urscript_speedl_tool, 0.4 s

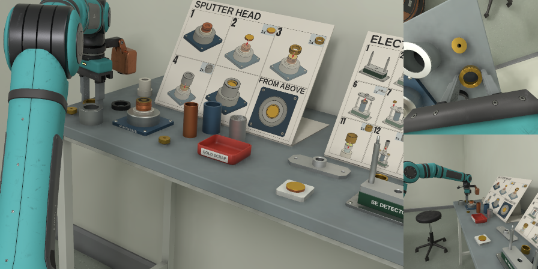R -252 585 1641, 0 100 0, -72 0 70, 47. Camera 600, 2 37 93, 100 -5 0

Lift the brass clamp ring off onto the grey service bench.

speedl(in_tool([-0.001, -0.001, 0.001, 0.00, 0.00, 0.00]), a=5)
rq_move(116)
